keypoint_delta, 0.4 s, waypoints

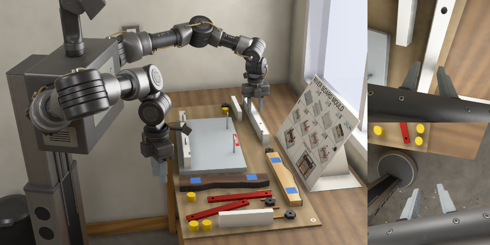R -96 768 1188, 0 100 0, 47 0 -88, 34. L 273 950 1965, 0 100 0, 99 0 11, 35. Base. Camera 1904, -2 45 89, 100 4 0

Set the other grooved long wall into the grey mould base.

R501500499 L501540500 B500500500
